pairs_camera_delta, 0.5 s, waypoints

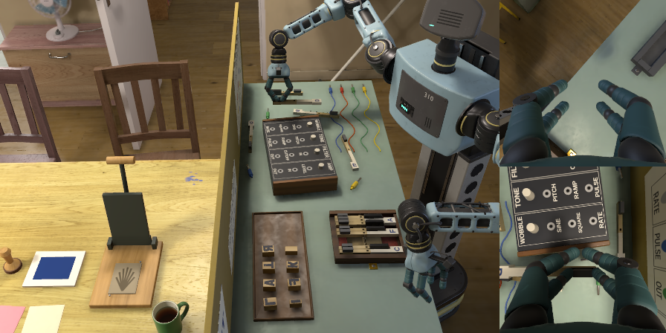R 111 -261 1962, 2 95 30, -100 1 6, 2, tips 19 -12 128, 19 7 126, -19 21 131, -19 -22 131. L 458 312 1314, 31 87 39, -77 47 -44, 42, tips 19 29 130, 19 -29 131, -19 -29 131, -19 29 131. Base. Camera 1264, -4 -74 -67

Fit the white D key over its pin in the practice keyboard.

R: position x=+29 y=+147 z=-169 rotation rx=-0.6 ry=-0.2 rz=-0.5 grip=-1 thumb thumb_x=+0 thumb_y=+0 thumb_z=+0 index index_x=+0 index_y=-1 index_z=+0 middle middle_x=+0 middle_y=-14 middle_z=-5 ring ring_x=+0 ring_y=+14 ring_z=-5 | L: rotation rx=+0.1 ry=+0.0 rz=+0.0 grip=+1 thumb thumb_x=+0 thumb_y=+0 thumb_z=+0 index index_x=+0 index_y=+0 index_z=+0 middle middle_x=+0 middle_y=+0 middle_z=+0 ring ring_x=+0 ring_y=+0 ring_z=+0 | base forward=+0 left=+0 turn_left=+0.0
